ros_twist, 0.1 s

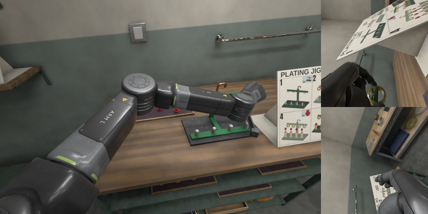R 410 -260 1338, 91 40 10, 40 -81 -43, 96, tips 15 -12 123, 21 106 124, 4 106 125, -13 107 122, -28 104 102. L 723 19 967, 75 35 -56, -60 71 -37, 22, tips 15 -21 124, 16 -71 125, 6 -45 63, -10 -43 56, -22 -42 51. Base. Head 33 32. Camera 127 47 1316, 64 46 -61, 54 -84 -6

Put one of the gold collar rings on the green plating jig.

right_twist: {linear: {x: 0.000, y: 0.000, z: 0.000}, angular: {x: 0.00, y: 0.00, z: 0.00}}
right_gripper: {position: 0.096}
right_thumb: {thumb_x: 0.000, thumb_y: 0.000, thumb_z: 0.000}
right_index: {index_x: 0.000, index_y: 0.000, index_z: 0.000}
right_middle: {middle_x: 0.000, middle_y: 0.000, middle_z: 0.000}
right_ring: {ring_x: 0.000, ring_y: 0.000, ring_z: 0.000}
right_little: {little_x: 0.000, little_y: 0.000, little_z: 0.000}
left_twist: {linear: {x: 0.001, y: 0.003, z: -0.016}, angular: {x: 0.00, y: 0.00, z: 0.00}}
left_gripper: {position: 0.007}
left_thumb: {thumb_x: 0.000, thumb_y: 0.000, thumb_z: 0.000}
left_index: {index_x: 0.000, index_y: 0.000, index_z: 0.000}
left_middle: {middle_x: 0.000, middle_y: 0.000, middle_z: 0.000}
left_ring: {ring_x: 0.000, ring_y: 0.000, ring_z: 0.000}
left_little: {little_x: 0.000, little_y: 0.000, little_z: 0.000}
cmd_vel: {linear: {x: 0.000, y: 0.000}, angular: {z: 0.00}}
head: {pan: 0.00, tilt: 0.00}
